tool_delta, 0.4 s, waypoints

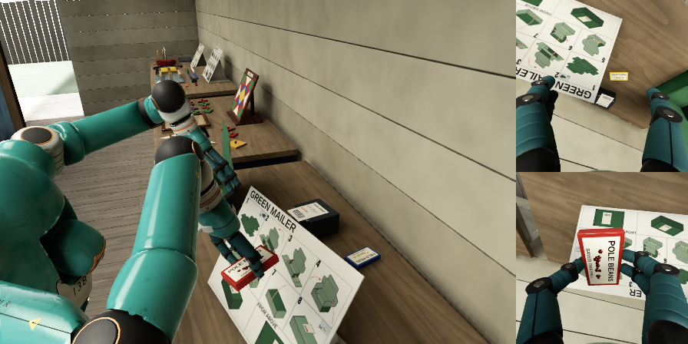R -34 434 545, 40 91 9, -56 17 81, 49, tips 0 -33 145, 12 34 146, -12 33 146. L -122 411 846, 35 93 8, -66 19 73, 126, tips 0 75 145, 12 -74 146, -12 -74 147. Base. Camera 1500, -1 42 91, 100 3 0

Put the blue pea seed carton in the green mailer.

R500500500500500500485t500519495i500485497m500484497 L500500500500500500500t500500500i500500500m500500500 B508567367
